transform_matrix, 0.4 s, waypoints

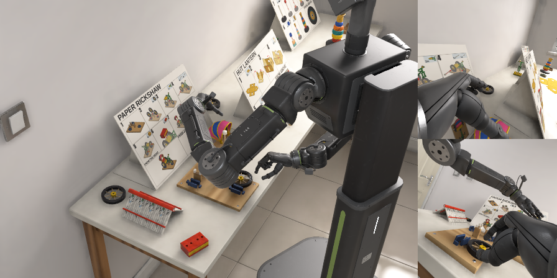R 172 223 839, 19 70 -69, 62 47 63, 10, tips 12 23 104, 13 56 105, 5 37 62, -9 33 56, -18 33 49. L 450 226 971, -3 -77 -63, -99 13 -11, 81, tips 13 10 103, 18 -89 104, 3 -90 105, -11 -90 102, -24 -88 86. Base. Camera -810 1108 1984, 66 -45 -60, -56 -83 0
right matrix: -0.764 0.617 0.189 0.172 0.548 0.465 0.695 0.223 0.341 0.634 -0.694 0.839; gripper: 0.010; thumb: 0.012 0.023 0.104; index: 0.013 0.056 0.105; middle: 0.005 0.037 0.062; ring: -0.009 0.033 0.056; little: -0.018 0.033 0.049
left matrix: -0.165 -0.986 -0.033 0.450 -0.619 0.129 -0.775 0.226 0.768 -0.107 -0.631 0.971; gripper: 0.081; thumb: 0.013 0.010 0.103; index: 0.018 -0.089 0.104; middle: 0.003 -0.090 0.105; ring: -0.011 -0.090 0.102; little: -0.024 -0.088 0.086
base: 0.000 0.000 0.000

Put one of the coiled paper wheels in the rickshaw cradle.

right matrix: -0.883 0.360 0.302 0.196 0.466 0.755 0.461 0.222 -0.062 0.548 -0.834 0.837; index: 0.012 0.056 0.105; ring: -0.009 0.033 0.055; little: -0.017 0.033 0.050
left matrix: -0.165 -0.986 -0.032 0.450 -0.620 0.129 -0.774 0.226 0.767 -0.107 -0.632 0.971; middle: 0.003 -0.089 0.105
